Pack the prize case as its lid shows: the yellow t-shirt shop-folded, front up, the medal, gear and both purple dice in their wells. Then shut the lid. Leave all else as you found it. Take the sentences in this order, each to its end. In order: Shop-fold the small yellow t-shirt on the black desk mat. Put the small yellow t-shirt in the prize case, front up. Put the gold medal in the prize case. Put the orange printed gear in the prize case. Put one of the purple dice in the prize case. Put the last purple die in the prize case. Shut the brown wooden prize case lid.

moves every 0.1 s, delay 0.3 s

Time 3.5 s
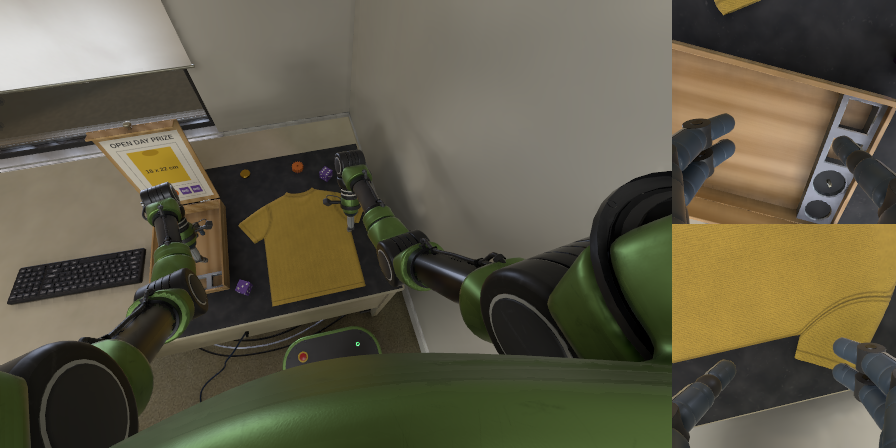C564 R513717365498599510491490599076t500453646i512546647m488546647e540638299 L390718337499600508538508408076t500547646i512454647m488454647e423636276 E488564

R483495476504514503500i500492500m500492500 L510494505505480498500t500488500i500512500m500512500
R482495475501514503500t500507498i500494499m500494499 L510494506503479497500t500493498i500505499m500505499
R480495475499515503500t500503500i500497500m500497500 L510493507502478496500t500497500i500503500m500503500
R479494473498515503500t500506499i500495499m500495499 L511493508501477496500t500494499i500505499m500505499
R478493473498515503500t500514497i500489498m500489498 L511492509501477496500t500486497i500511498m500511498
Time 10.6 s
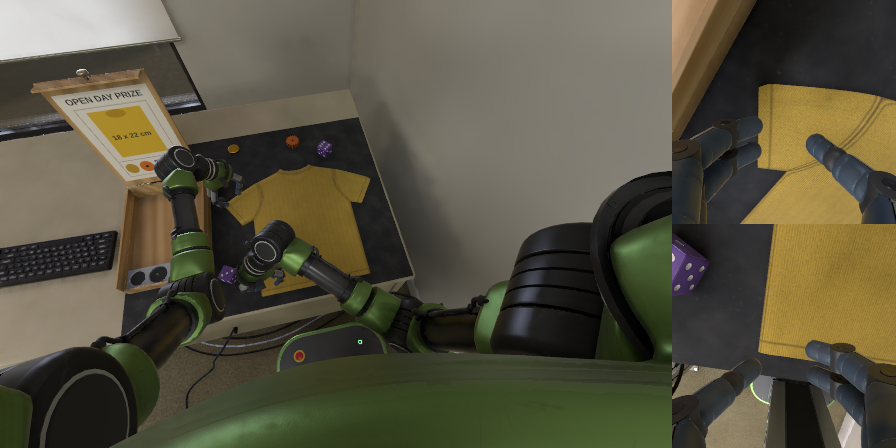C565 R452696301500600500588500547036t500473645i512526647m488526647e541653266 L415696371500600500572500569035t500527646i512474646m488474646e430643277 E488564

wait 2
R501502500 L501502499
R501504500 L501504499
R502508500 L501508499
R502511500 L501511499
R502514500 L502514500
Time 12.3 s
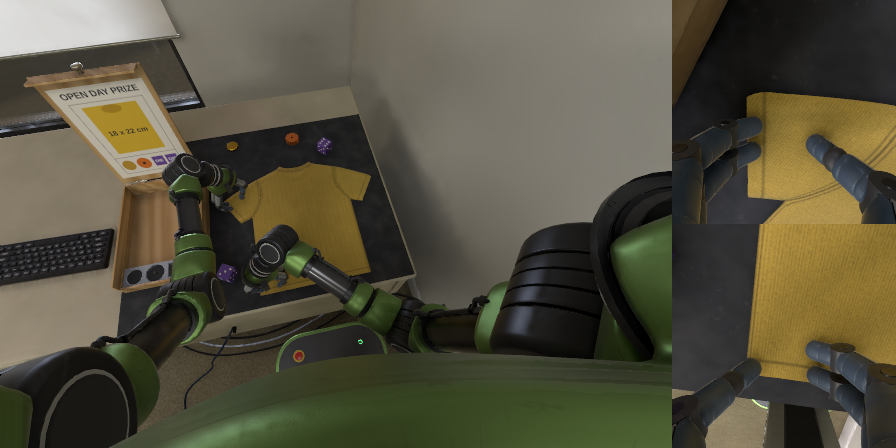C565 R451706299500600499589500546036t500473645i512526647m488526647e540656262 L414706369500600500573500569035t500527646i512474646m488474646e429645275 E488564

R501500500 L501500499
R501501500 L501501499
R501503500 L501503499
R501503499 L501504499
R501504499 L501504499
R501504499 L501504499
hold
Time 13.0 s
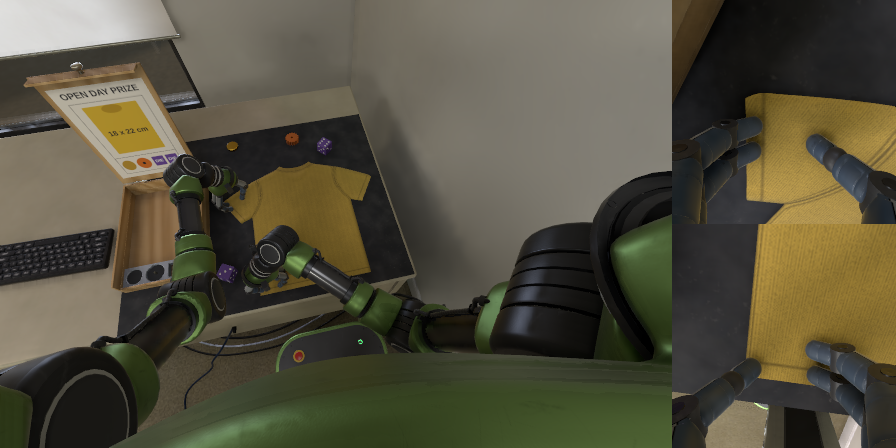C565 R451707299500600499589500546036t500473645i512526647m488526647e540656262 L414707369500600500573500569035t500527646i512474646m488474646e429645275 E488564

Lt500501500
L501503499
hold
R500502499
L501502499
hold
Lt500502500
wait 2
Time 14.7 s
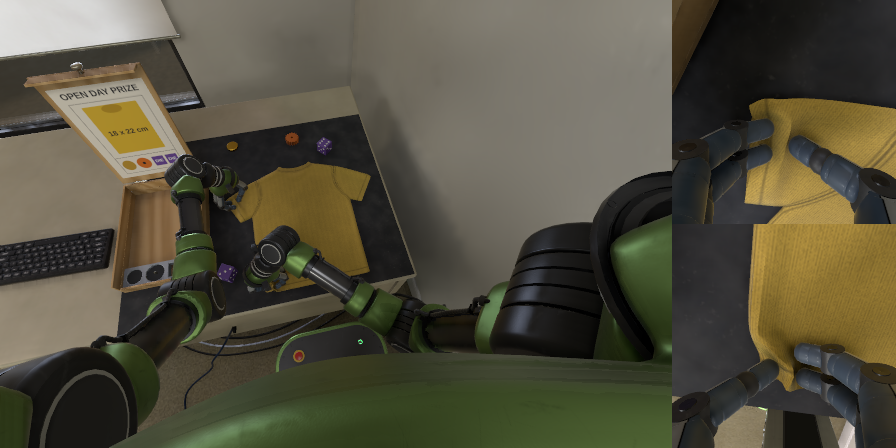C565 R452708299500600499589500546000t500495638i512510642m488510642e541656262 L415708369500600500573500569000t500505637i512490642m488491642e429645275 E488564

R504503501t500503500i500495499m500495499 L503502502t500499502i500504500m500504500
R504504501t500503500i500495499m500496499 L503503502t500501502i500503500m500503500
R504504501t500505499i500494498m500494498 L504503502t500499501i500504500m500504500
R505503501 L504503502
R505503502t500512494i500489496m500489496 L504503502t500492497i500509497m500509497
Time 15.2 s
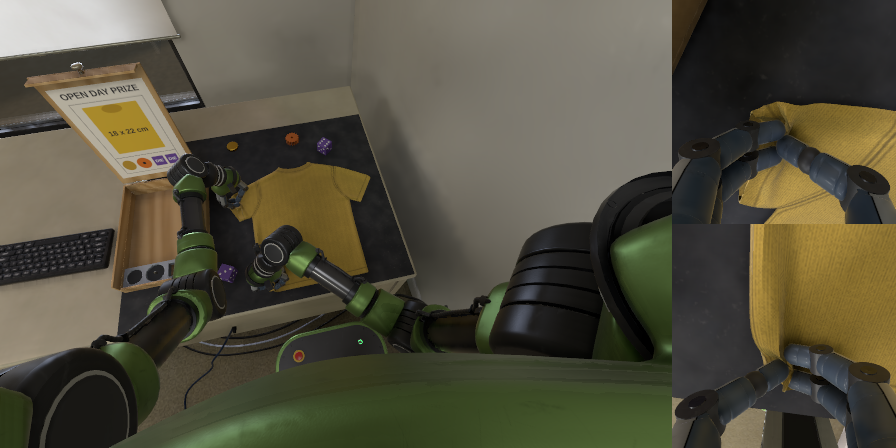C565 R453708300500600500589500546000t500495640i512508643m488508643e541656262 L416708370500600500573500569000t500503639i512492643m488492643e429645276 E488564

R505503502t500514493i500488495m500488495 L504503502t500488493i500514494m500514494
R505503501 Lt500487493m500514494
R504503501i500488495 Li500514494m500514494
hold
Rt500515493m500489495
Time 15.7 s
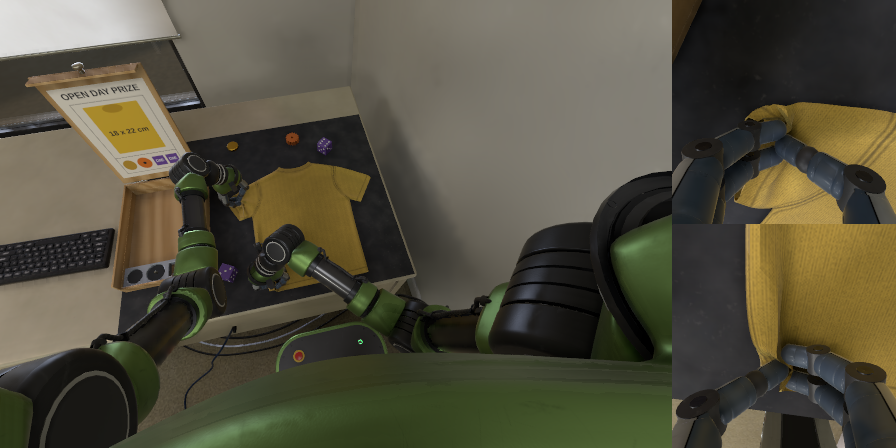C564 R457706302500600499589501546000t500495640i512506643m488506643e545654263 L420706373500600500573500568000t500501639i512493644m488495643e432642279 E488564

L502502499
Rm500488495
hold
Rt500515492 Lt500488493i500515493m500512494
Ri500487494
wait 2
R503502500500501500500 L503500500499501500500
R503501500 L505496500499502500500
R504499500500502500500 L508491501499504500500
R504496499501502500500 L510486501500505499500
R505494499501503499500 L513480502500507499500
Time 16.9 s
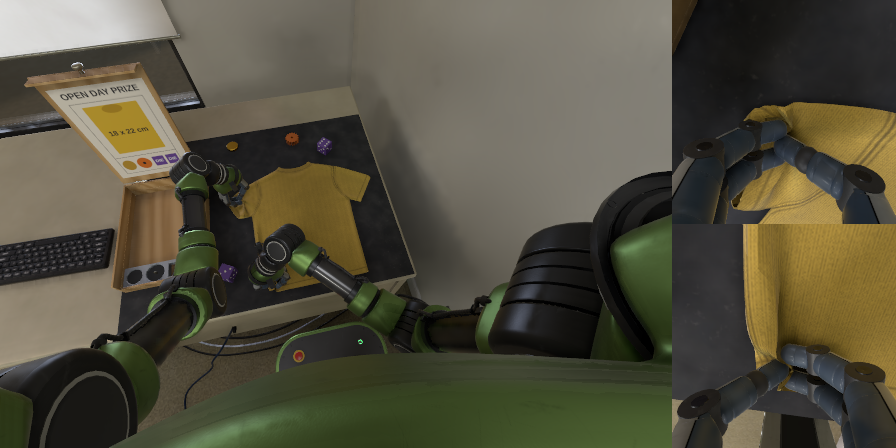C564 R457706302500600499589501546000t500495641i512506643m488506643e545654263 L421706373500600500573500568000t500501639i512494644m488496643e432642279 E488564

R505491499501504500500i500487494 L515476502500508499500
R505491499500504500500m500487494 L518474503500510500500
R505491500500505500500 L519475503500511500500
R505492500500506500500 L521476504500512500500
R506492500500506500500 L522478503500512500500
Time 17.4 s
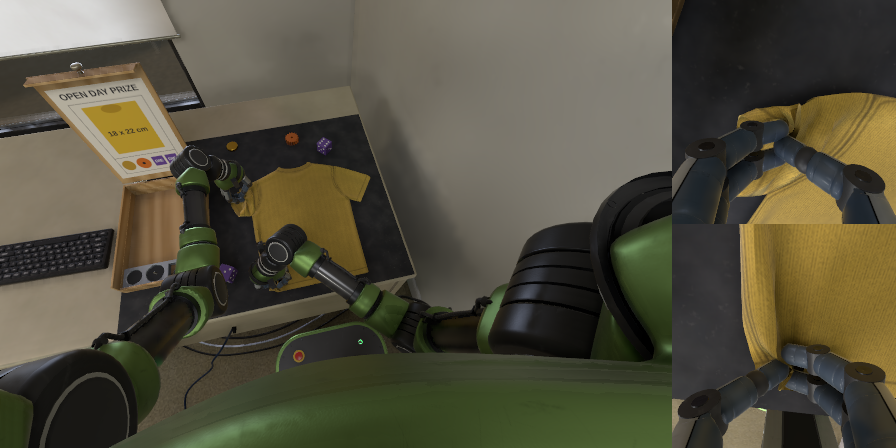C565 R455707300500600500590500543000t500495641i512506644m488506644e543656260 L420703372500600500577500563000t500501639i512495644m488497643e430644278 E488564

R507492500500506500500 L523479503500513500500
R507493500500506500500 L524479503500513500500i500513494
R507494500500507500500 L526480504500513500500
R507494500501507500500 L526480505500513500500
R508494500501507500500 L527482505500513499500m500512494
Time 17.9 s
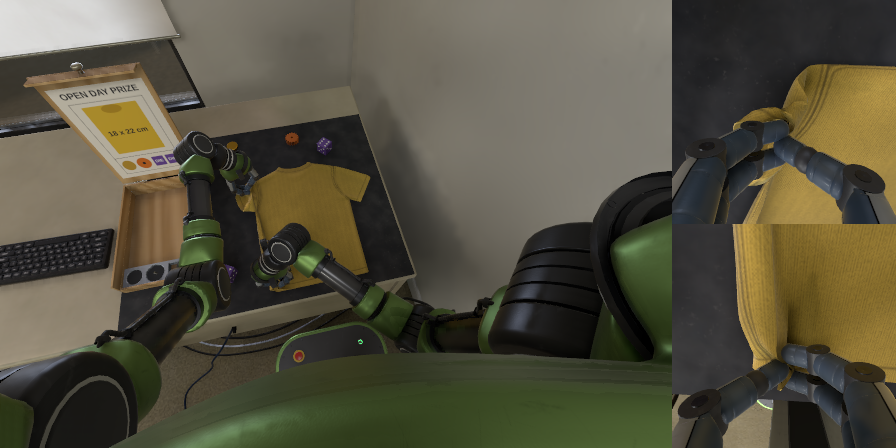C565 R457703301500600500593500536000t500495641i512507644m488506644e546656259 L429693374500600500587500549000t500501639i512495644m488497643e432642281 E488564

R508495501501506500500 L527483504500513499500i500513493
R508496500500506500500 L525486504500512499500
R507497500500505500500 L523488503500510500500t500487493
R506498500500504500500 L518491502500508500500
R504498500500503500500 L514493502500506500500
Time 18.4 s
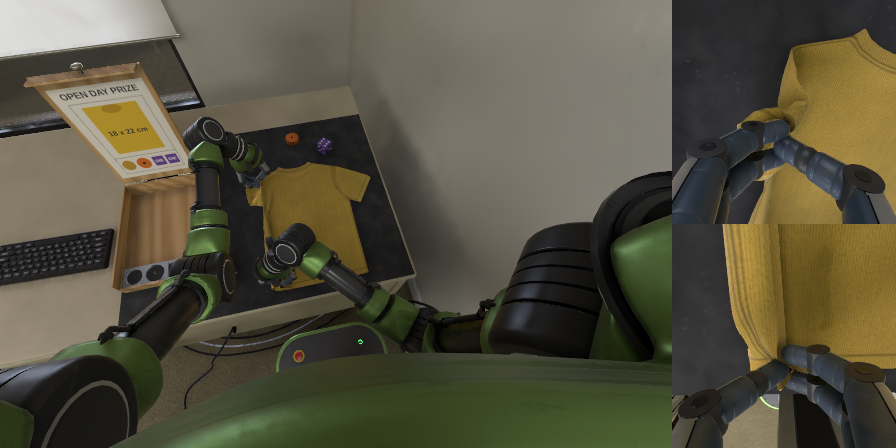C565 R460701301500600501596500528000t500495641i512507644m488506644e548657257 L439687376501600500594500534000t500501639i512495644m488497643e435640285 E488564

L509496501i500514493
hold
hold
L501499499
hold
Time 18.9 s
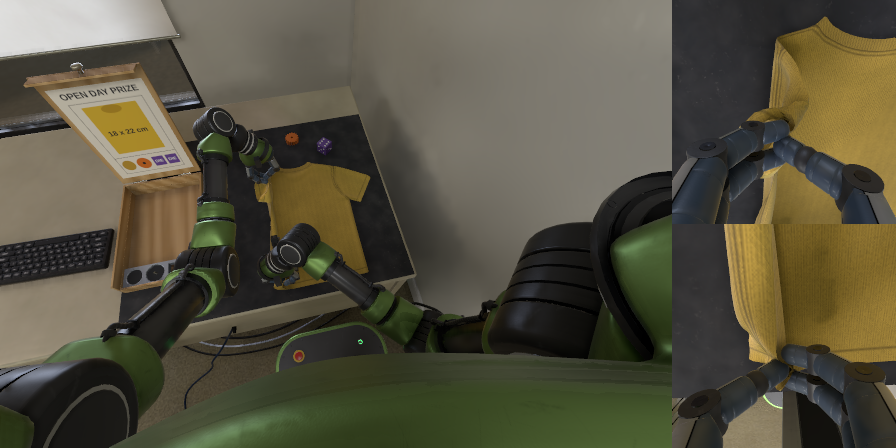C565 R462701301500600500597500523000t500495641i512507644m488506644e549657256 L444684377500600500597500525000t500501640i512495644m488497643e436638287 E488564

hold
R502500499 L503500500500501500500
R503500500500501500500 L507501501500502500500
R504500500500502500500 L512502502500504500500
R506500501500503500500 L517504503500506500500
R507500501500504500500 L522506504500508500500
R509501501500505500500 L525508504500510501500
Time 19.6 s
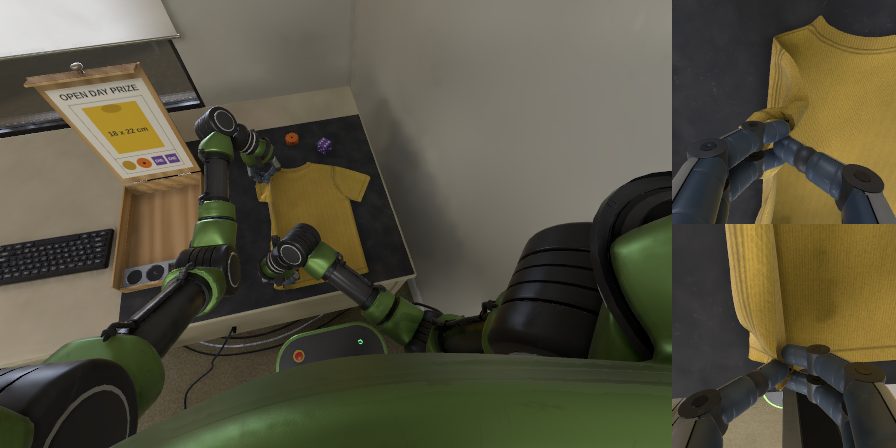C565 R462701301500600500597500523000t500495641i512507644m488506644e550657256 L445684377501600499597500524000t500501640i512496644m488497643e437638288 E488564

R509501501500505500500 L527509505501511501500
R509502502500505500500 L527511505501511500500
R509502502500505500500 L526513505501512500500m500513494
R509503502500505500500 L525513505500512500500
R508503501500505500500 L524514504500512500500t500487493
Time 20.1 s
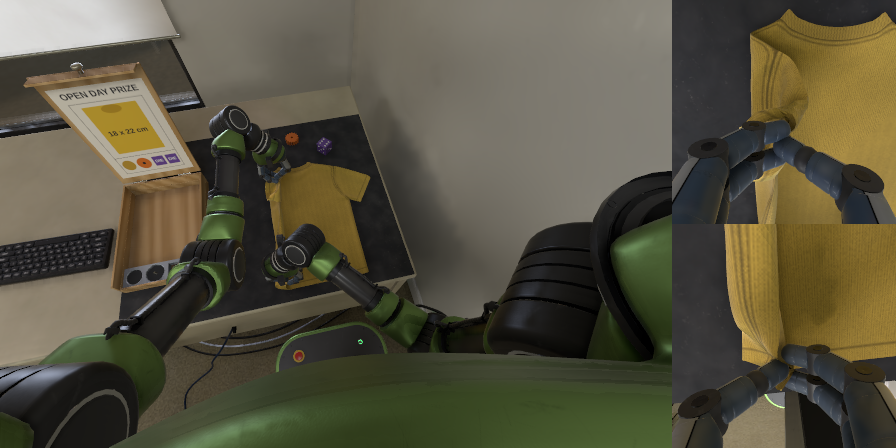C565 R465701302500600500598500517000t500495641i512507644m488506644e552657255 L454687379500600500599500512000t500500640i512496644m488497643e441636291 E488564

R508503501500505500500 L523515504500511500500
R507503501500505500500 L521516503501511500500
R507503501500504500500 L519517503501510500500
R506504500500504500500 L518519503500510500500
R506505500500503500500 L517520503500510500500
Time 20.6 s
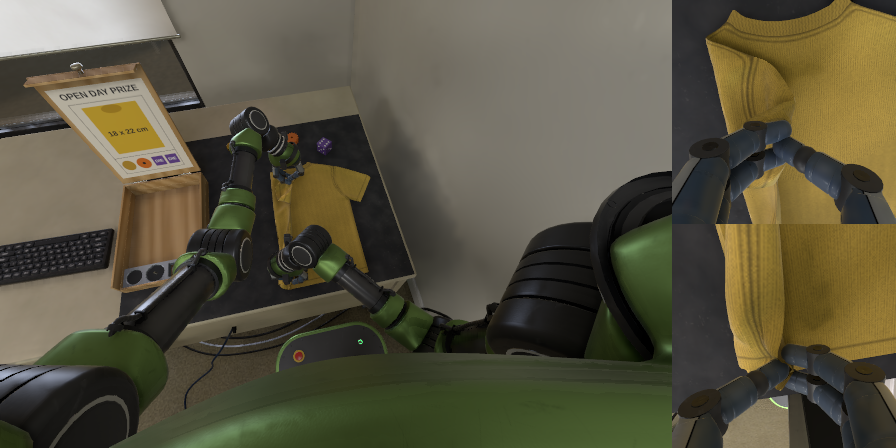C565 R468702303500600500599500512000t500495641i512507644m488506644e554657253 L462692381500600500600500498000t500500640i512497644m488497644e444632295 E488564

R505505500500503500500 L514520502500509500500
R504505500 L512517501500508500500
R503504500500502500500 L509514501501507500500
L506510500
hold
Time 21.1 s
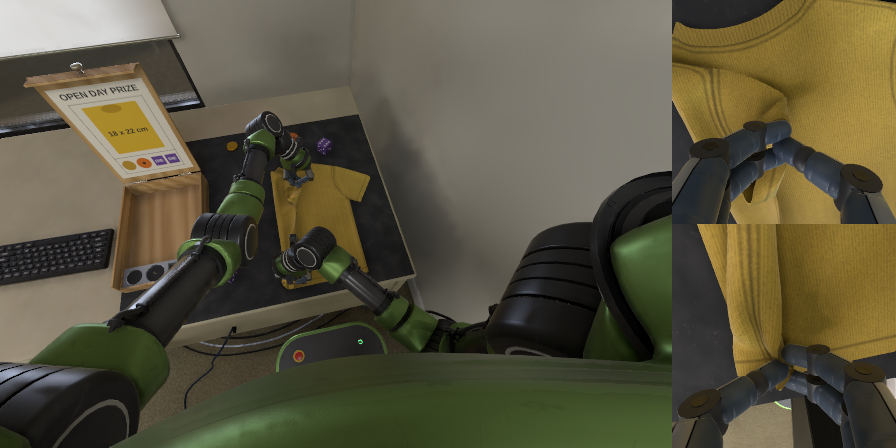C565 R470704303500600500600500506000t500495641i512507644m488506644e555656252 L469699383500600500599500485000t500500640i512497644m488497644e447627301 E488564

hold
L501500499500501500500
R500500499
hold
hold
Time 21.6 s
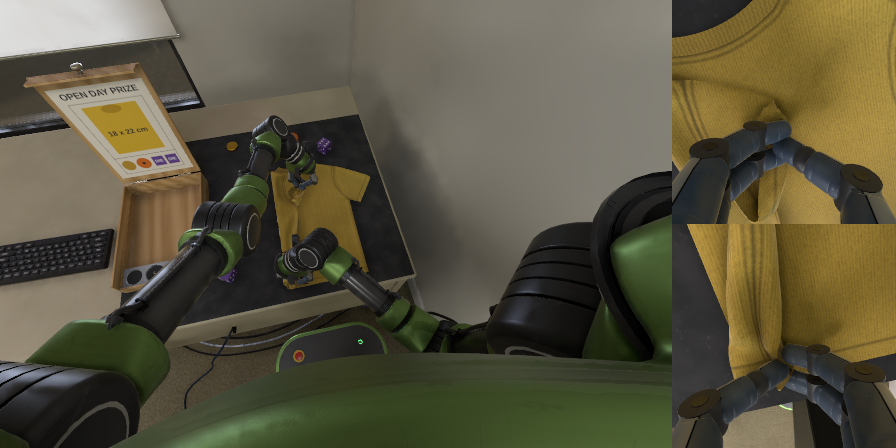C564 R474705308500600499600500505000t500495641i512507644m488506644e559657255 L475704387500600500598501479000t500500640i512497644m488497644e452623308 E488564

hold
hold
L499499499
hold
R499499499
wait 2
R500500499
hold
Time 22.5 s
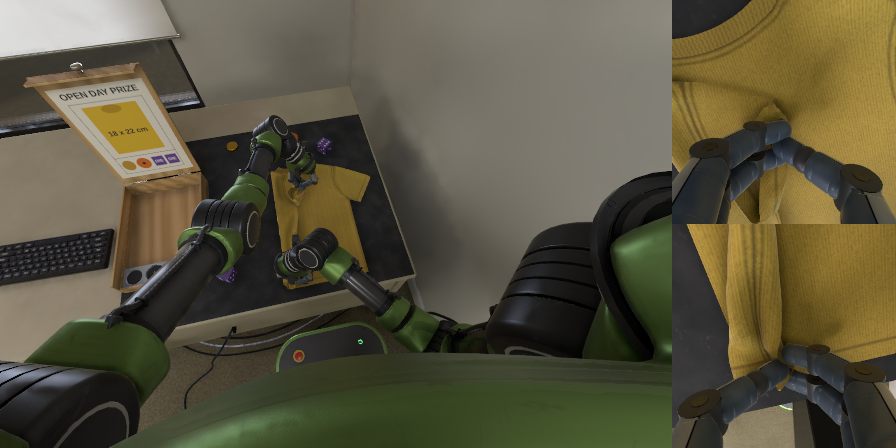C564 R474705308500600499600500505000t500495641i512507644m488506644e559657255 L475704387499600500598501478000t500500640i512497644m488497644e452623309 E488564

hold
R501500499t500512493i500489495m500490495 L501499498500499500500t500490495i500510495m500510495
R503500500501499500500t500498500i500502500m500503500 L502499498500497500500t500505501i500496500m500496500
R504500500t500482504i500516502m500517502 L504500498500496500500t500521505i500483502m500483502
R504500500501498500500t500476505i500521503m500522503 L505500498500496500500t500524505i500477502m500477502
R504499499500498500500t500477504i500520502m500520502 L505500498500496499500t500524504i500479502m500479502
R504499499500498500500t500488501i500511501m500511501 L505500497500496499500
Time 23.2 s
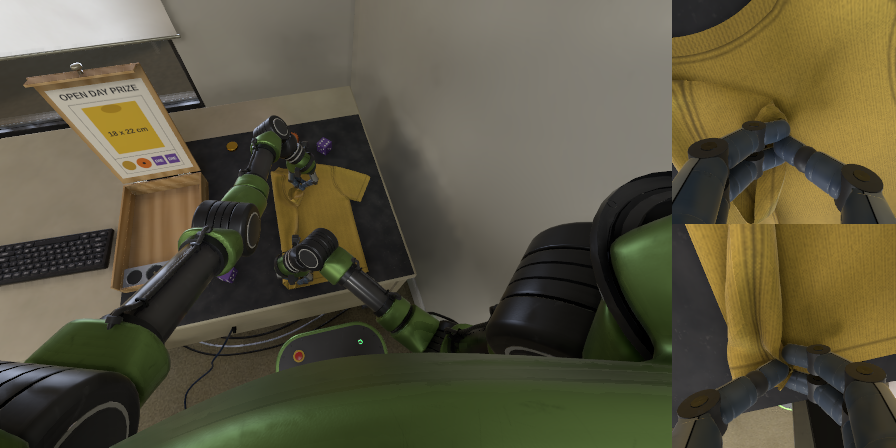C564 R475706308500600500600500505001t500492641i512510644m488509644e560657255 L476704387499600500598501480000t500505641i512493644m488493644e452624308 E488564

R505500500500498500500t500496500 L505500497500496500500i500494501
R505500500500498500500i500501500 L505500497500496500500
R505500500500498500500 L505500498500496500500
R504500500500498500500 L505500498500496500500
R504500500 L505500498500496500500
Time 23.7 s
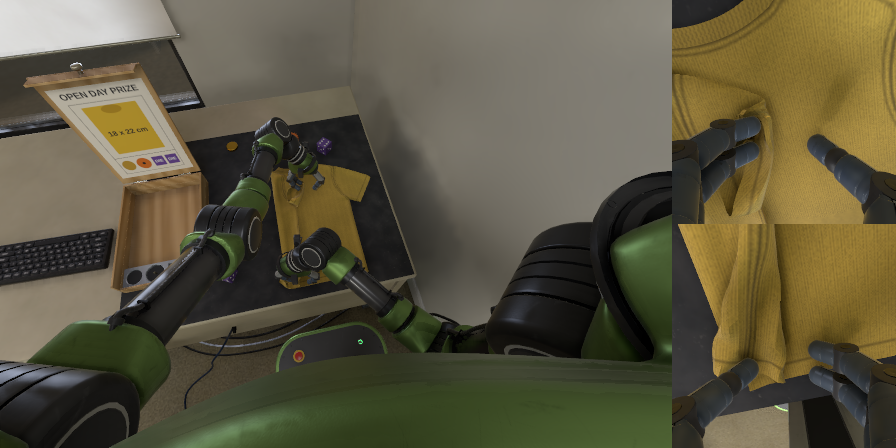C564 R476706308500600500600500508040t500471645i512528646m488528646e560657254 L477705387500600500599500485038t500528645i512472646m488472646e452625307 E488564

R504500500500498500500 L505500498500496500500
R504500499500498500500 L504500498500496500500
R504500499 L504500498500496500500
R504500500501498500500 L504500498501496500500
R504500500501498500500 L504500498501496500500
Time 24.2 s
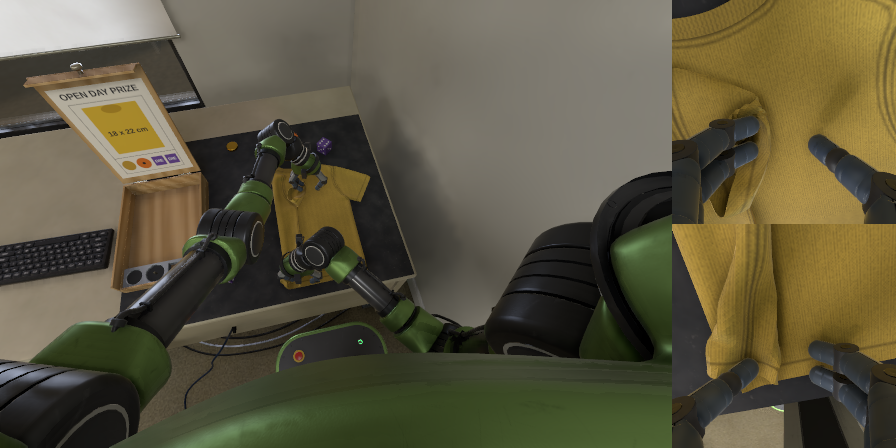C564 R478706308500600500599500510040t500471645i512528646m488528646e561657254 L479705387500600499600500491039t500529645i512472647m488472646e453627305 E488564

hold
L502499498
hold
hold
hold
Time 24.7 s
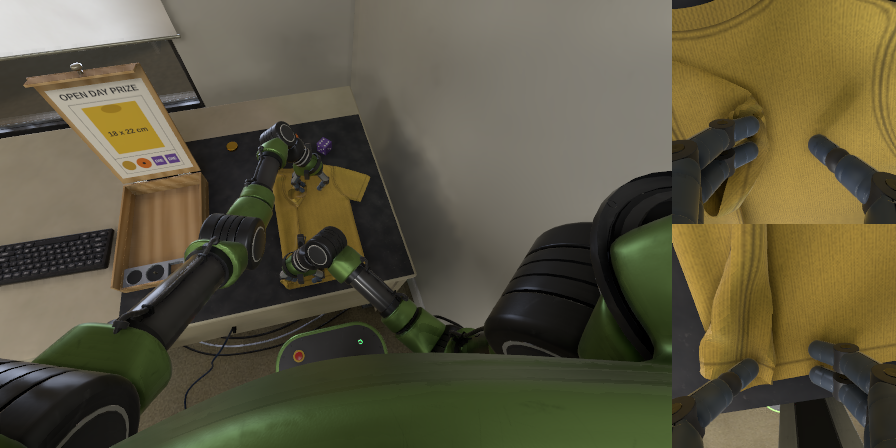C564 R479706308500600501599500512040t500471645i512528646m488528646e561656253 L481705386500600500600500495039t500529645i512472647m488472646e453628304 E488564

R501499500 L501499499500499500500
R502500500 L503499499
R504500500500499500500 L505500498500498500500
R505500500 L506500498500498500500
R506500500 L508500498500497499500
R507500500500499500500 L509500498500496499500
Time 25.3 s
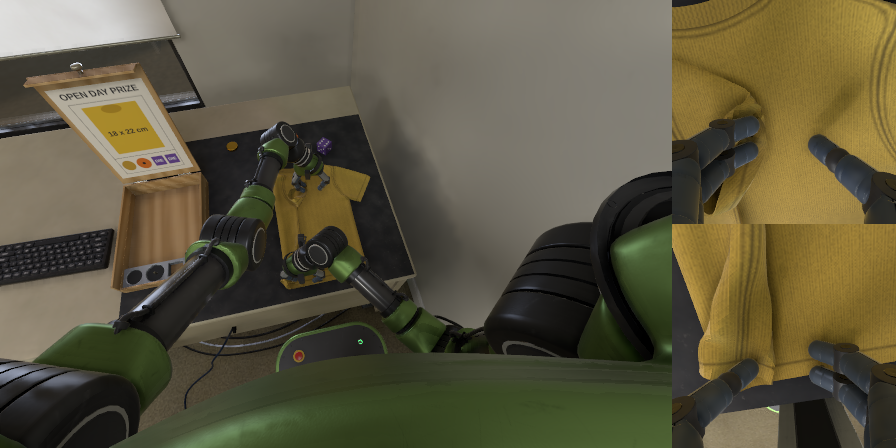C564 R480706309500600501599500513040t500471645i512528646m488528646e561656253 L482705386500600500600500496039t500529645i512472647m488472646e454629303 E488564

R508500501500498500500 L511500498500496500500
R509500501 L512500497500495500500
R510500501500498500500 L513499498500495500500
R510500501500498499500 L513499498500494500500
R509500502500497500500 L513499498500494500500
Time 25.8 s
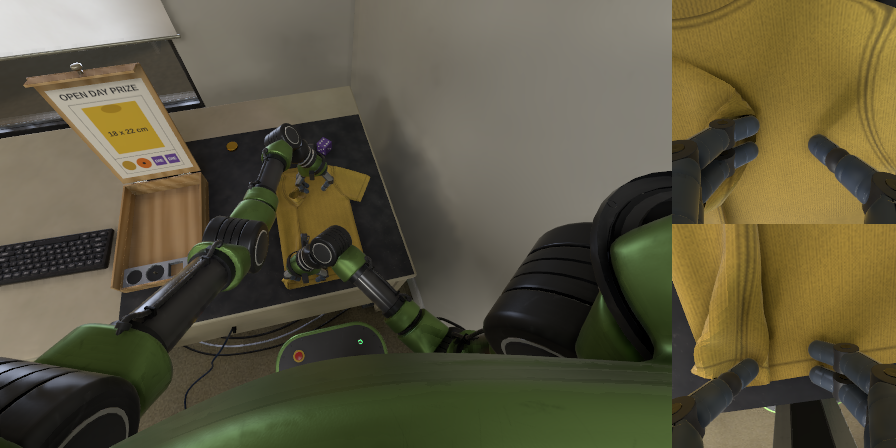C564 R482706309500600500599500515040t500471645i512528646m488528646e562656252 L485706386500600500600500501039t500529645i512472647m488472646e455629302 E488564

R509500502 L512499498500494500500
R509500502500497500500 L512499498500495500500
R509500501 L512499498500495500500
R509500501500498499500 L512499498500495500500
R509500501500498499500 L512499498500494500500
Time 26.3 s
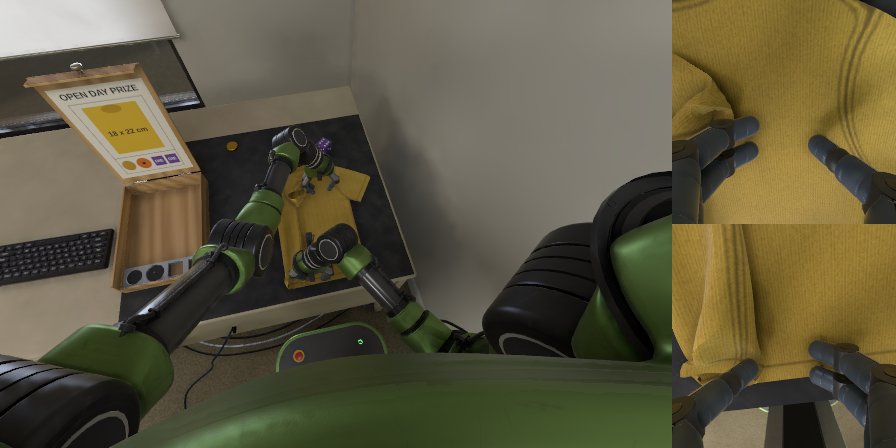C564 R486706310500600500598500517040t500471645i512528646m488528646e562656250 L489706385500600500600500508039t500529645i512472647m488472646e457630301 E488564

R509500501500498500500 L511499498500494500500
R509499501500498500500 L511499498500494500500
R509498501500498500500 L510498498500495500500
R508496501500497500500 L510497498501495500500
R508492501 L510493499501496500500
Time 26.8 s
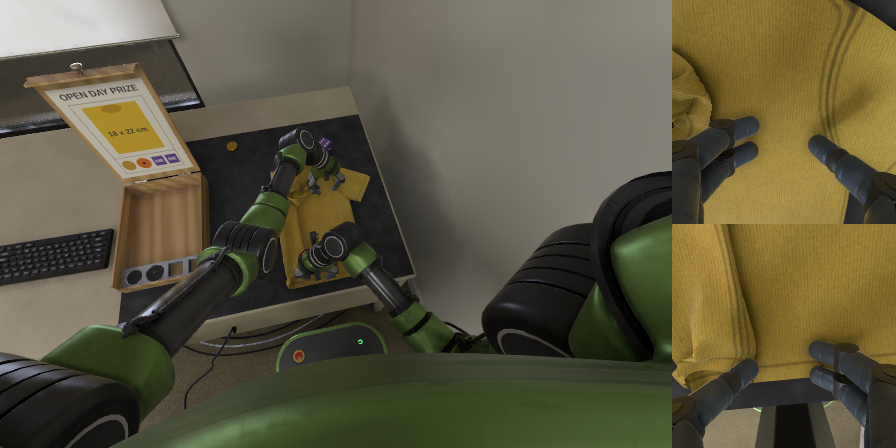C564 R489706311500600500598500520040t500471645i512528646m488528646e563656249 L494705385500600499599500516039t500529645i512472647m488472646e459631300 E488564

R508489501500498500500 L509490499501496500500
R507486501500498500500 L508486499500496499500
R506485500 L507486499
R505485500 L506486499500497500500
R504487500500499499500 L505488499
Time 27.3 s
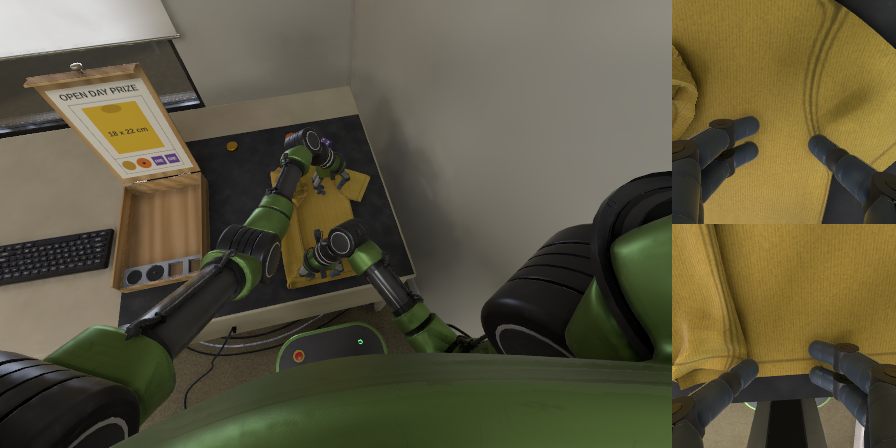C564 R492704311500600500597500523040t500471645i512528646m488528646e563656248 L498704385500600500598500521039t500529645i512472647m488472646e460632299 E488564

R503489500 L504490499500498500500
R502492500 L503492499
R501494500500499500500
hold
L500498499
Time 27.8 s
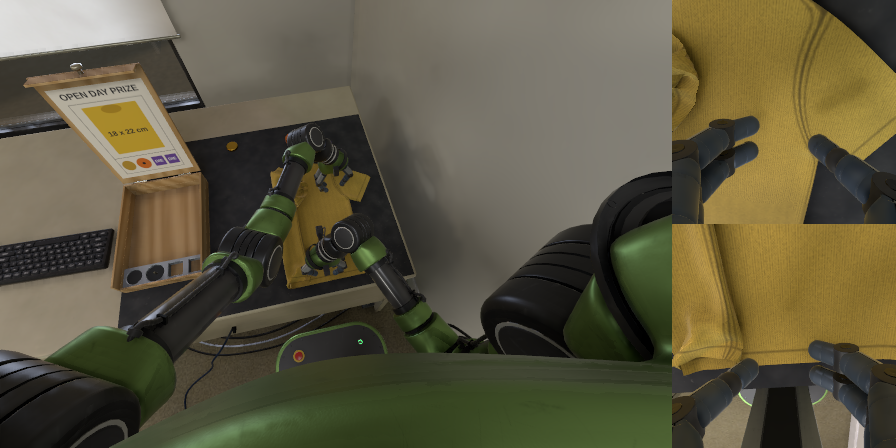C564 R494699312500600500597500525040t500471645i512528646m488528646e562656248 L500699385500600500597500525039t500529645i512472647m488472646e461633298 E488564

hold
hold
L497498499t500492501i500509500m500508501
L494496499t500489501i500512500m500511501
L489493499t500488500i500513500m500512500
L485491498t500496499i500504499m500504499
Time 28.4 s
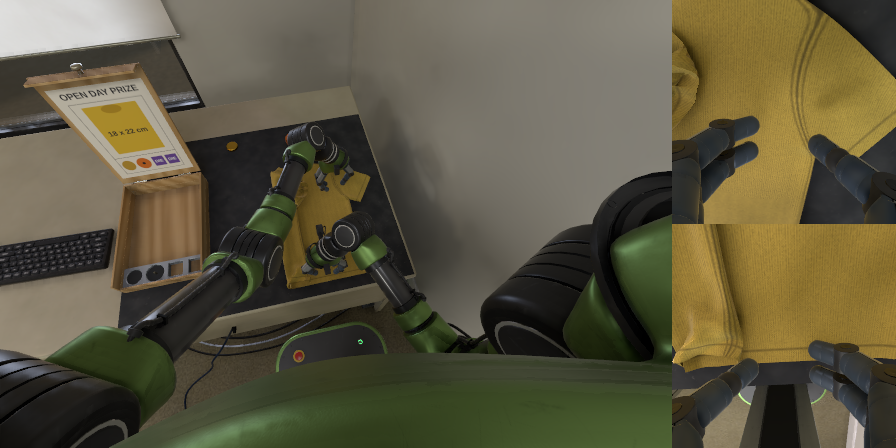C564 R495698312500600500597500525040t500471645i512528646m488528646e562656248 L500698385501600500597500525039t500529645i512472647m488472646e461633298 E488564

L481489498500501501500t500488496i500510497m500510497
L477489498500502501500t500497499i500503499m500503499
L472488498t500491497i500507498m500507498
L468489498501502500500t500503502i500498501m500499501
L464492497501502500500t500499500i500501500m500501500
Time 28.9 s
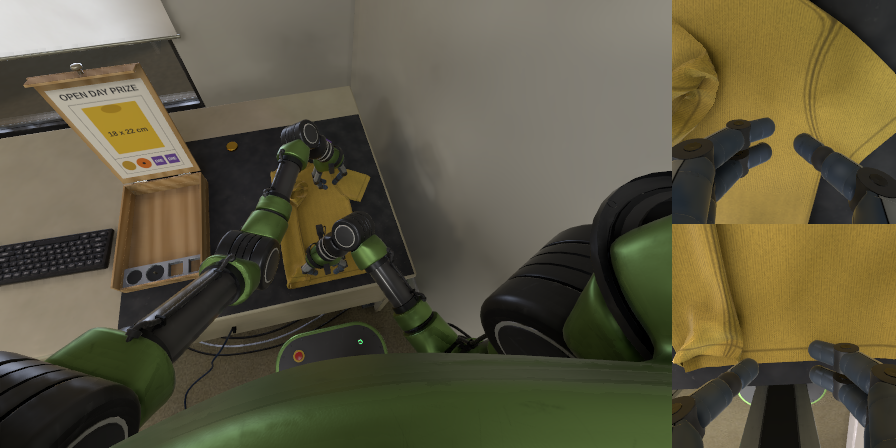C564 R495698312500600500597500525040t500471645i512528646m488528646e562656248 L495695385500600500597500524008t500512644i512487645m488486645e459634296 E488564

L460495497501503500500t500505502i500497501m500498501
L456497496500503500500i500498501m500498501
L452499496500504500500
L449501495500504500500m500499501
L449502495500504500500
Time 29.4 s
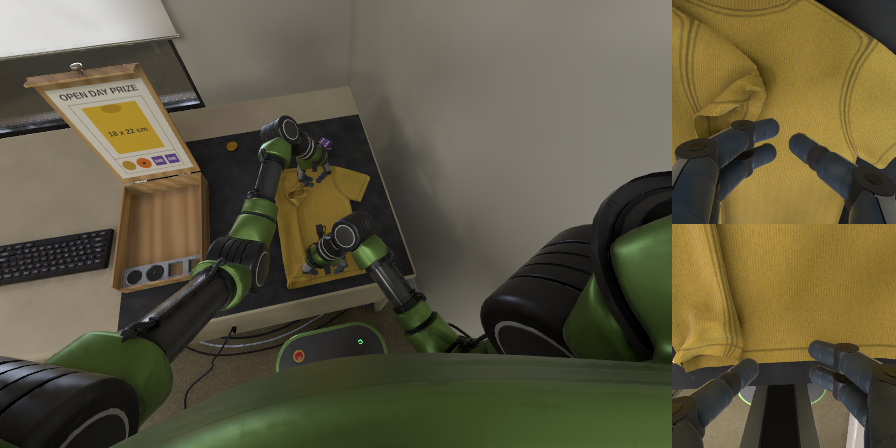C564 R495698312500600500597500525040t500471645i512528646m488528646e562656248 L481693384500600501598500521010t500514645i512487646m488487646e453637294 E488564

L452503495500504501500
L457503495500504501500
L467504495500504501500
L476506496500504500500
L484509497500504500500
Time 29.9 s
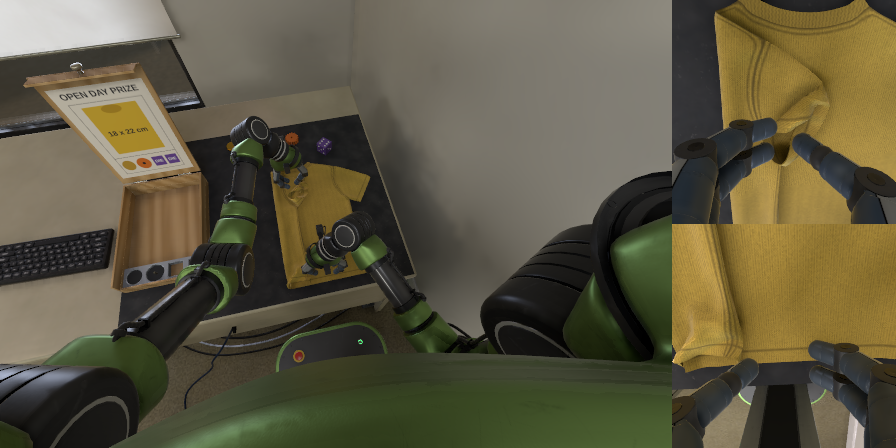C564 R495698312500600500597500525040t500471645i512528646m488528646e562656248 L465693383500600501599500516013t500516645i512486646m488485647e447638293 E488564

L489513498
L492516498500503500500
L494518499500503500500
L496518499
L498516499500502500500
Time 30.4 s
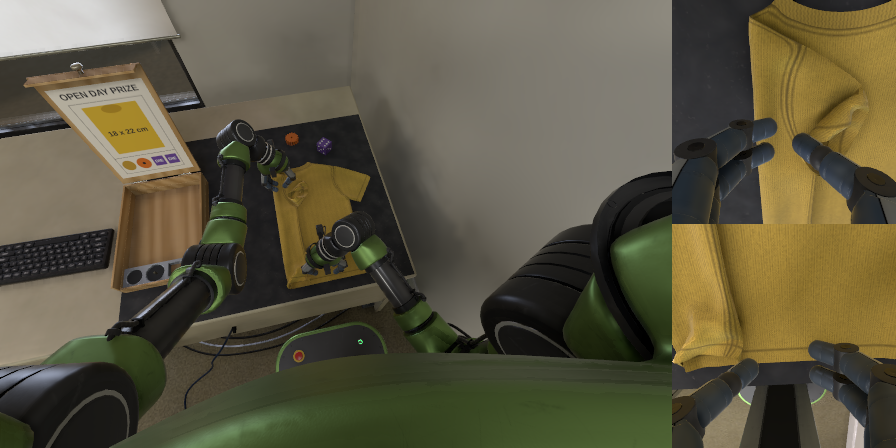C565 R491698308500600500597500525040t500471645i512528646m488528646e559655244 L452697378500600501599500511013t500516645i512486646m488485647e439638289 E488564

L499513499
L500510499
L500506499500501500500
hold
L500501499
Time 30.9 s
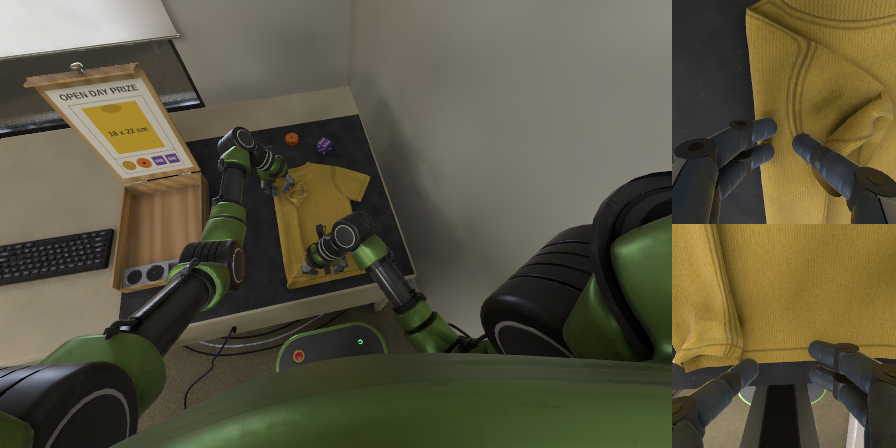C565 R491698308500600500597500525040t500471645i512528646m488528646e559655244 L451703377500600500600500509013t500516645i512486646m488485647e439637290 E488564

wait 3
L502499499
L503499499
L506499500
L509500500
L512500501
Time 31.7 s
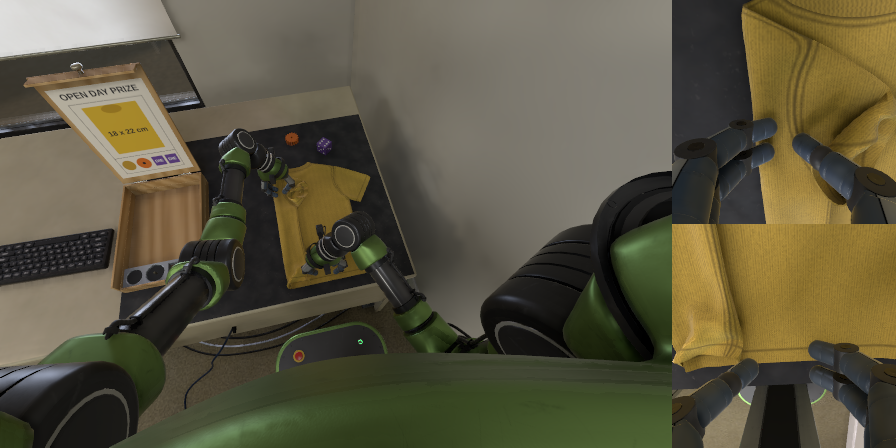C564 R495698312500600500597500525040t500471645i512528646m488528646e562656248 L455705382500600500600500508013t500516645i512486646m488485647e442637295 E488564

L514500500
L515500501
L516500501
L516500501
L516500501
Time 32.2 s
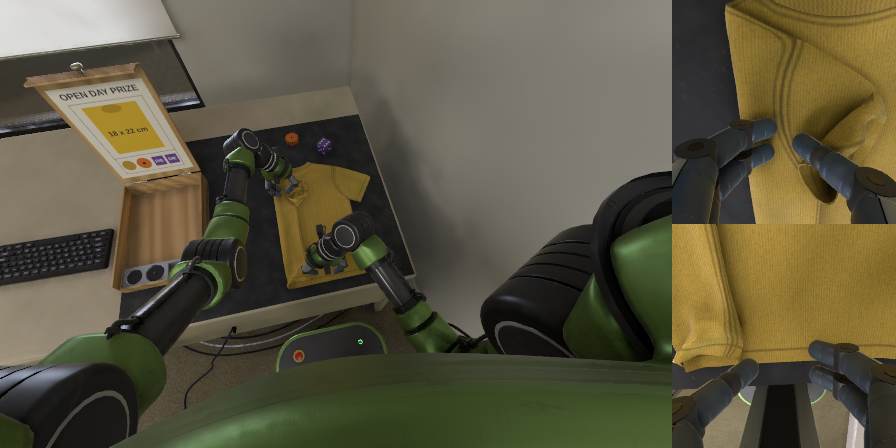C565 R491698308500600500597500525040t500471645i512528646m488528646e559655244 L455704378500600500600500508013t500516645i512486646m488485647e440636291 E488564

L516499500
L517499501
L517499501
L517500501
L517500500
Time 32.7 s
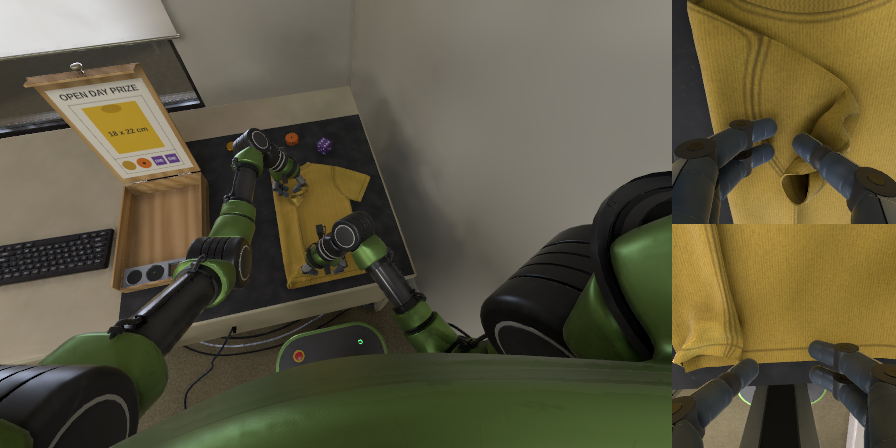C564 R495698312500600500597500525040t500471645i512528646m488528646e562656248 L465705383500600500600500508012t500516645i512486646m488485647e447636296 E488564

L518500500
L518500500
L518500501
L519500501500499501500
L519500501
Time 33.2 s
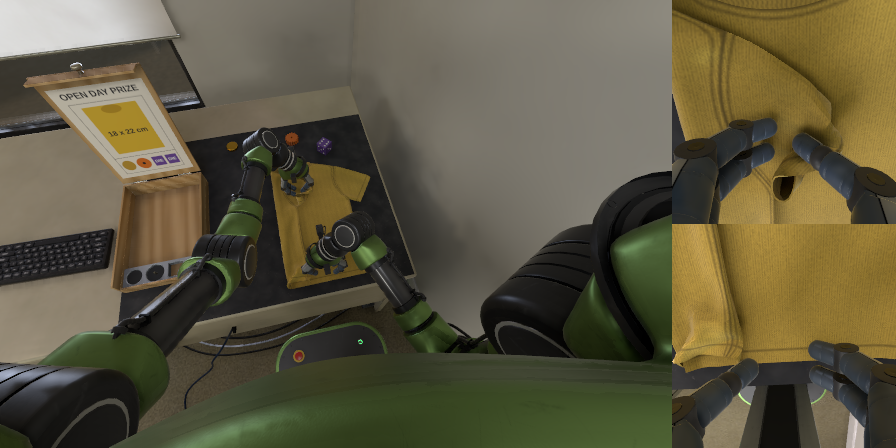C564 R495698312500600500597500525040t500471645i512528646m488528646e562656248 L471705383500600500600500508012t500515645i512486646m488485647e449635297 E488564

L520500501
L521500501500499500500
L521500501
L520501500
L520501500500499500500
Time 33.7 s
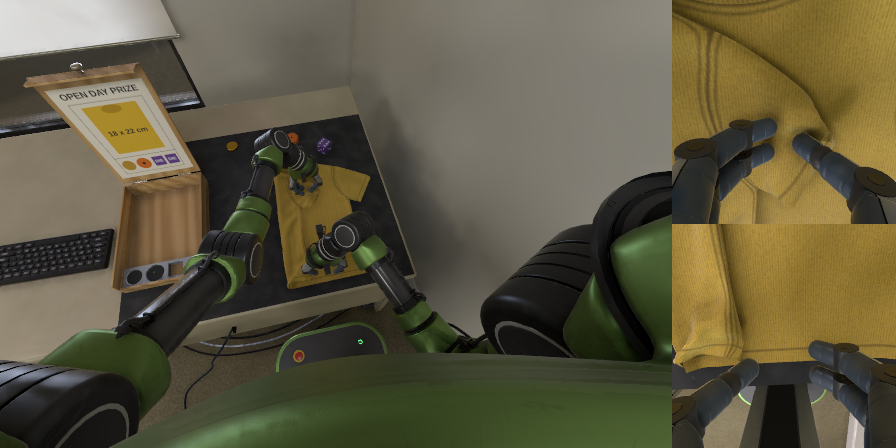C564 R495698312500600500597500525040t500471645i512528646m488528646e562656248 L479706384499600500600501509013t500516645i512486646m488485647e453634298 E488564

L519500500
L518500500500498500500
L517499500
L515498500501498499500
L513496499
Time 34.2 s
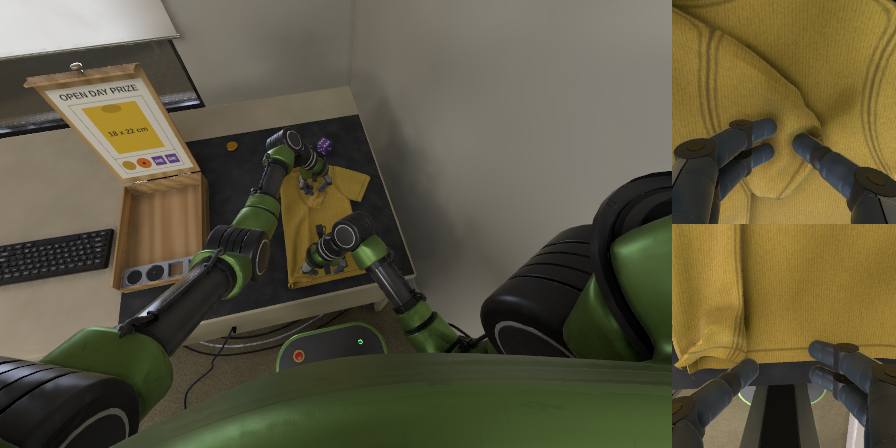C564 R495698312500600500597500525040t500471645i512528646m488528646e562656248 L486706385499600500599501510013t500516645i512486646m488485647e456632300 E488564

L512492499500498500500
L511488499500498500500
L510485499500498500500
L508485499500498500500
L506487498
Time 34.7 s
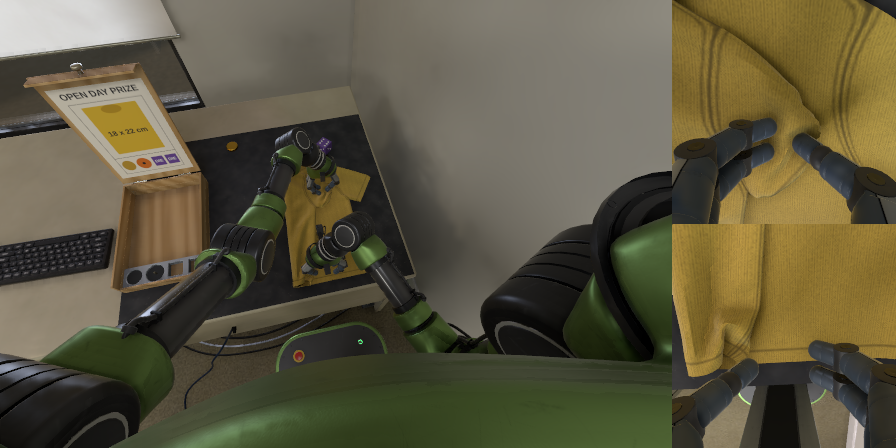C564 R495698312500600500597500525040t500471645i512528646m488528646e562656248 L492705385499600500599501512013t500516645i512486646m488485647e458632299 E488564

L504489499
hold
hold
hold
hold
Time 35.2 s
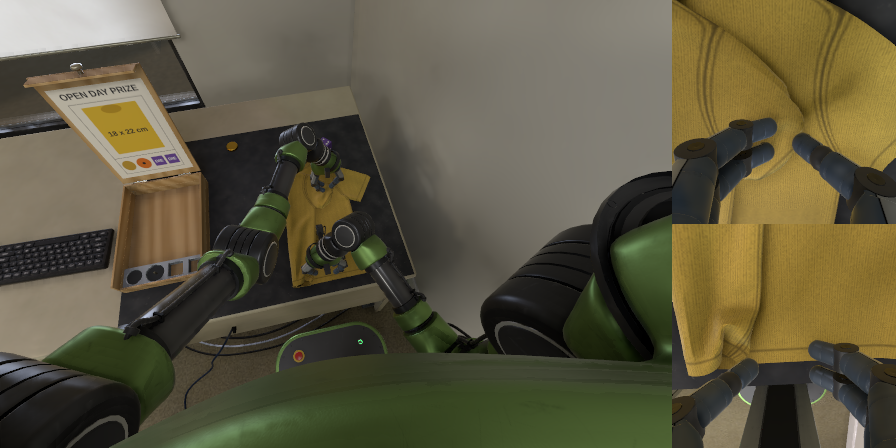C564 R495698312500600500597500525040t500471645i512528646m488528646e562656248 L494700385499600500599501514013t500516645i512486646m488485647e459632299 E488564

L496499499
L491499498
L484499498500499500500
L478499497
L473499497
L469500496501498499500
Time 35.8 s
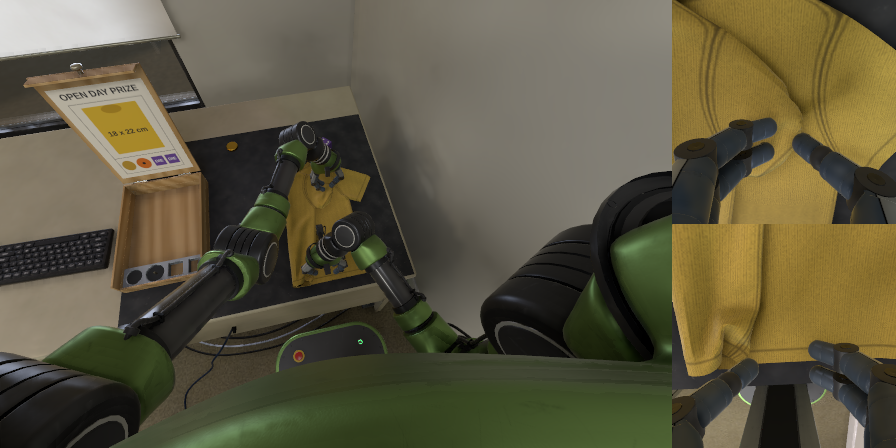C564 R495698312500600500597500525040t500471645i512528646m488528646e562656248 L493700385499600500599501515013t500516645i512486646m488485647e458633298 E488564

L469500497
L470501496
L473501497500499500500
L476501497500499500500
L481501498500499500500
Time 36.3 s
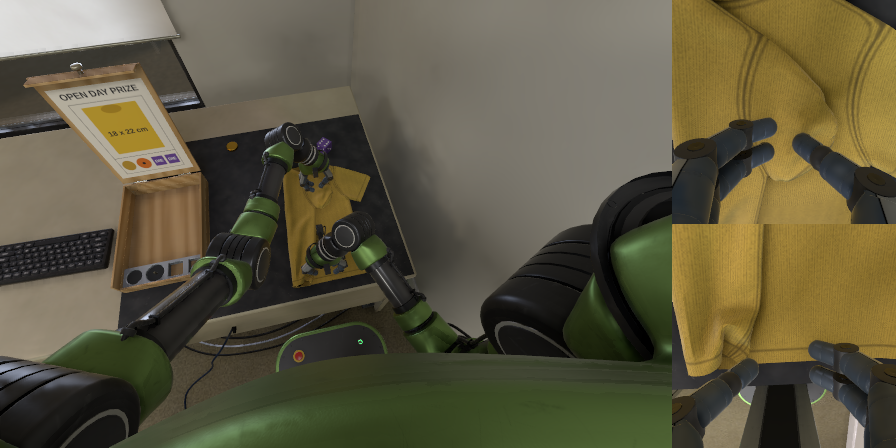C564 R495698312500600500597500525040t500471645i512528646m488528646e562656248 L483700384500600500599500516013t500516645i512486646m488485647e453636295 E488564

L484502498500498500500
L488504498
L491507498
L493510498
L495512499
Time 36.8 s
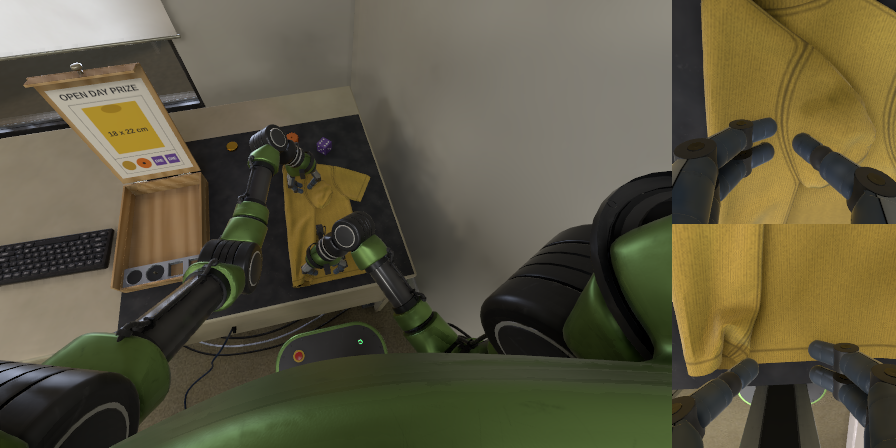C564 R495698312500600500597500525040t500471645i512528646m488528646e562656248 L475701383500600500598499518013t500516645i512486646m488485647e450637294 E488564

L497511499
L498508500
L499505499
hold
hold
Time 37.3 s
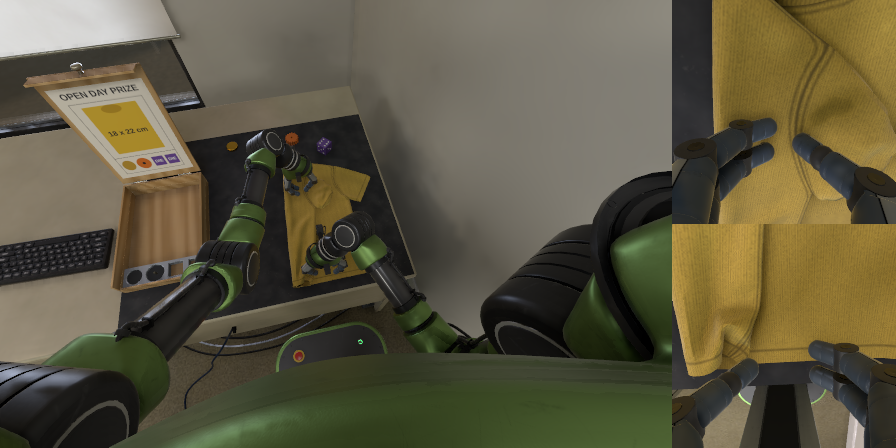C564 R495698312500600500597500525040t500471645i512528646m488528646e562656248 L473704383500600500598500519013t500516645i512486646m488485647e450637294 E488564

hold
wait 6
L500500499
L500501499500501500500
hold
L500501499
